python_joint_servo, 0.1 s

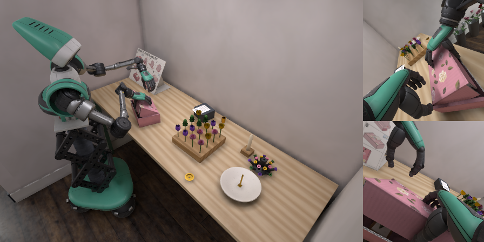R joints 52 25 -74 116 10 -90 78, 443 23 116, 16 5 -99, 99 -1 16, 95, tips 15 -17 121, 20 92 125, 5 95 127, -12 92 122, -28 93 108. L joints 48 41 -37 89 88 -77 -46, 515 149 157, 0 -11 -99, -26 96 -10, 50, tips 15 -14 124, 21 -80 125, 4 -79 125, -12 -80 122, -28 -82 109. Torso joints 315. Base. Camera 212 -1274 1026, 29 71 -64, 92 -38 -1
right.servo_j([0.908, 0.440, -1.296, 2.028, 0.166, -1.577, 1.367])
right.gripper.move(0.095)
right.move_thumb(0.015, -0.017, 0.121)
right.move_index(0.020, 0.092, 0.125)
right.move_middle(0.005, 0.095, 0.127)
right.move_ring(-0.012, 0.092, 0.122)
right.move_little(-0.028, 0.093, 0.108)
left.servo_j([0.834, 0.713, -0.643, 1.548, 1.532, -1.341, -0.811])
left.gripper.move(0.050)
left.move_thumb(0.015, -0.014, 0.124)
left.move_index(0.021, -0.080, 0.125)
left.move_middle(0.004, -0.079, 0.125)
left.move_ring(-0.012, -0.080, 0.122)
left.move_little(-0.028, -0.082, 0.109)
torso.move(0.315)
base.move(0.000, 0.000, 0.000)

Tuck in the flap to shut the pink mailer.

right.servo_j([0.903, 0.431, -1.293, 2.014, 0.189, -1.588, 1.364])
right.gripper.move(0.081)
right.move_thumb(0.015, -0.010, 0.124)
right.move_index(0.022, 0.088, 0.124)
right.move_middle(0.005, 0.084, 0.127)
right.move_ring(-0.012, 0.090, 0.121)
right.move_little(-0.028, 0.094, 0.108)
left.servo_j([0.708, 0.821, -0.553, 1.663, 1.608, -1.282, -0.706])
left.gripper.move(0.051)
left.move_index(0.021, -0.079, 0.125)
left.move_ring(-0.013, -0.081, 0.122)
